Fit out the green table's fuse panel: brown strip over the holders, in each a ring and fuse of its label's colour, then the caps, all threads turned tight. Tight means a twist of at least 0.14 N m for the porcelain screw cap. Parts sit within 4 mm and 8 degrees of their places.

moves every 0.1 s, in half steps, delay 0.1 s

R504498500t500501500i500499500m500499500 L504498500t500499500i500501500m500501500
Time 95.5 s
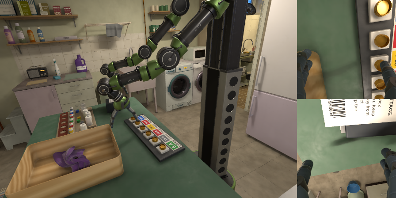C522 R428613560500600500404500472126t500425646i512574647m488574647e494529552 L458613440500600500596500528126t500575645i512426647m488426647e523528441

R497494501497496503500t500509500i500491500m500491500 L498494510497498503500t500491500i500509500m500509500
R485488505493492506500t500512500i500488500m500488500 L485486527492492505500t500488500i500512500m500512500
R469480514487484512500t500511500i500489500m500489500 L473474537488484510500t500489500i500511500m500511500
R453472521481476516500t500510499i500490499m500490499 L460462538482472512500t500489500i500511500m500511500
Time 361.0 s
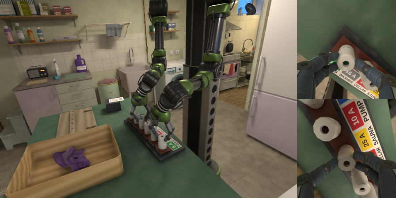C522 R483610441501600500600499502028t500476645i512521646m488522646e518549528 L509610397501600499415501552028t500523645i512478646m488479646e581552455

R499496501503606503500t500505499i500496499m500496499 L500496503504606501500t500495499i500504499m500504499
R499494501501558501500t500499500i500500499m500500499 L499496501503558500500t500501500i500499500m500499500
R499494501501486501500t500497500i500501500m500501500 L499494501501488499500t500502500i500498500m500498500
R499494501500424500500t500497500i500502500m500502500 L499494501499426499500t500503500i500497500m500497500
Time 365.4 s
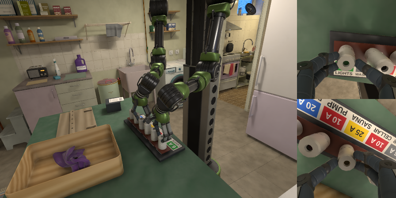C522 R483610441500600500587500451029t500476645i512521646m488523646e516546518 L509610397500600500453500589028t500524644i512478646m488479646e574550447

hold
hold
hold
R497496503t500507498i500494498m500493498 Lt500493498i500506499m500505499
R497494503500492500500t500500499i500499500m500499500 L500496503500494500500t500501500i500501500m500501500
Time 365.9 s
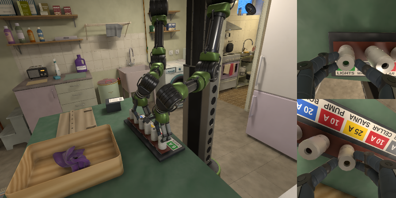C522 R483610441500600501585501447028t500476645i512521646m488523646e515545516 L509610397500600500457500590028t500523644i512478646m488478646e573549446

R499494501499462499500t500498500i500501500m500501500 L499496501500464500500t500502500i500499500m500499500
R499494501499426499500t500497500i500502500m500502500 L499496501500428500500t500503500i500497500m500498500
R499496501499400499500t500497500i500502499m500502499 L500496503501400499500m500498500
R500496503500390500500t500498500m500502500 L502496504500390500500
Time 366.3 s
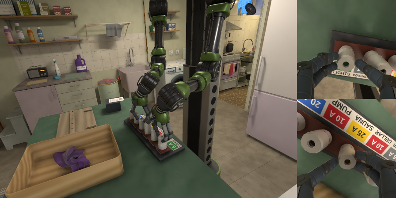C522 R483610441500600501595500469034t500474645i512525647m488525647e516546519 L508610397500600500437500577033t500526645i512476646m488476646e575550448

R502498504499388501500t500499500 L502496504500388500500t500499500
R503498503499386501500 L500498503499388501500t500499500
R500498503497386500500i500502500m500501500 L500498503499386501500t500500501i500499500m500499500
R499498501499386499500t500499501i500502501 L500498503497386500500t500502500i500498500m500498500
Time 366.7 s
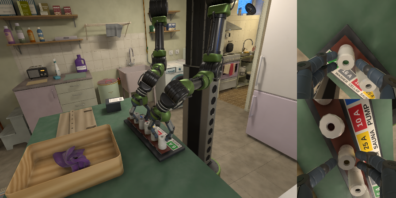C522 R483609441500600501594500534036t500472645i512525646m488526647e518550530 L508610397501600501403500523034t500526645i512474646m488475646e582552456

R499500501499388499500i500502501m500501500 L499500501497386500500t500502500
R497500500499394501500t500503501i500498501m500496500 L499500501499394501500t500497500i500504500m500504500
R499502501499424501500t500505500i500496500m500495500 L499500501499424501500m500504500
R499500499499466501500t500505500i500495500 L499500501499464501500
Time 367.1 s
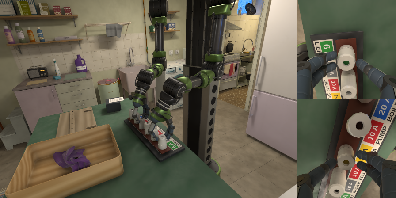C522 R483610441500600501555499583036t500473646i512526647m488526647e518552538 L508610397501600501409501460034t500526645i512475646m488475646e587553463

R500502503500528500500t500501500i500499500m500499500 L500502503500508500500t500501500i500500501m500499500
R502502504500578500500t500506498i500496499m500496499 L503502503500540500500t500495499i500504499m500504499
R502502504499616501500t500512496i500492498m500491498 L503500503500560500500t500489497i500509497m500509498
R501500501499632501500t500517494i500489496m500488496 L501500501500568500500t500484495i500513496m500512497
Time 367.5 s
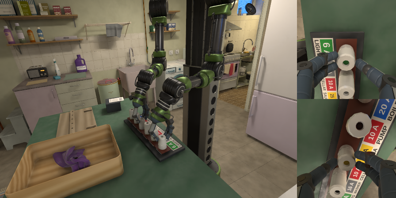C522 R483610441501600501568499573031t500475645i512522646m488523646e518552537 L508610397501600500407501463031t500525645i512476647m488477646e587553463

R501498501500640503500i500491497 L501498501501572501500m500510497
R501498501500642503500t500516494i500490497m500488496 L501498501501574501500t500485495i500512497m500511497
R501498501500642503500t500516495 L500498503501574501500
R499498501500640503500t500514496i500492498m500490497 L500498503501574501500t500487496i500510497m500510497
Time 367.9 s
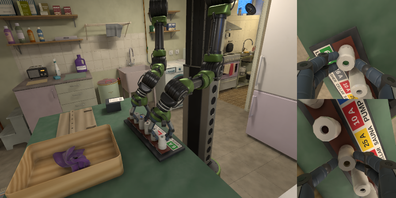C522 R483610441501600501600499501028t500477645i512521646m488522646e517549528 L508610397501600500400501504028t500523645i512478646m488478646e585553460

R499496501500606503500t500505499i500497499m500496499 L500498503500556500500t500495499i500504499m500504499
R499494501501558501500t500499500i500501500m500501500 L499496501500530500500t500501500i500499500m500499500
R499494501501486501500t500498500i500501500m500501500 L500494503500492500500t500502500i500498500m500498500
R499494501500424500500t500497500i500502500m500502500 L500494503500460500500t500503500i500497500m500497500
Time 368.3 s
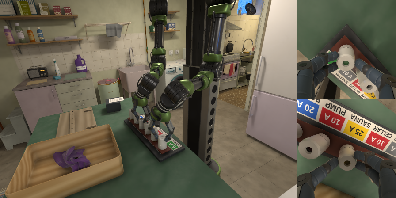C522 R483610441500600500586501449030t500476645i512522646m488524646e515545517 L508610397501600500405500532031t500525645i512476646m488477646e582552456

R500494503500380500500t500497500i500502500m500502500 L500494503500438500500
R502496504500364500500 L502496504499428501500
R502496504500358500500t500499500 L500496503499426501500i500498500m500498500
R500498503499358499500i500502500m500501500 L500498503499426501500t500501500
